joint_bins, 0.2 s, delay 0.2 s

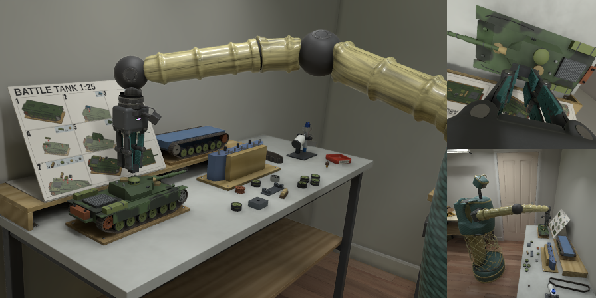R joints 106 17 64 64 -66 -78 -135, 941 -57 146, 0 0 -100, 7 100 0, 21. Torso joints 626. Camera 119 772 512, 52 -81 -26, -83 -55 7

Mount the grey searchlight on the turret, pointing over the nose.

127 128 128 127 128 128 128 41 128
